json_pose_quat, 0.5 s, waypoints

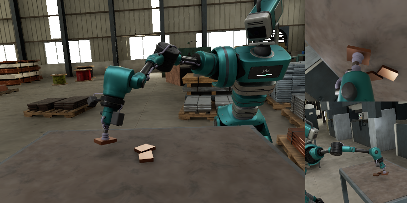R 509 -648 893, 25 -26 -93, -85 40 -34, 0. Camera 1122 -508 1127, -98 1 -20, 2 100 -5
{"arm": {"position": [0.509, -0.648, 0.893], "rotation": [0.037, -0.515, 0.837, -0.181], "gripper": 0.000}}

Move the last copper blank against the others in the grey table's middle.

{"arm": {"position": [0.511, -0.645, 0.899], "rotation": [0.038, -0.517, 0.836, -0.182]}}
